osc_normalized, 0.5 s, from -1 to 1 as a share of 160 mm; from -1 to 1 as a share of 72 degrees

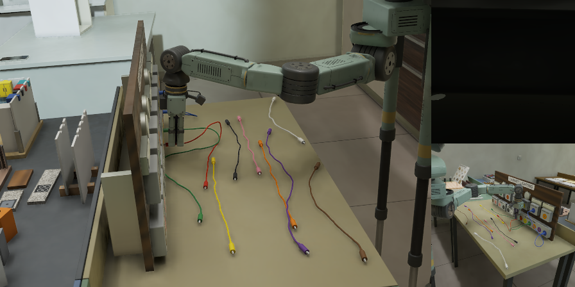R 833 32 63, 10 0 -99, 0 -100 0, 11. Base. Camera 837 1567 723, -7 -91 -41, -99 11 -7

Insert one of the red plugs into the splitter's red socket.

[0.059, 0.002, 0.005, -0.005, -0.042, 0.000, 1.00, 0.000, 0.000, 0.000]
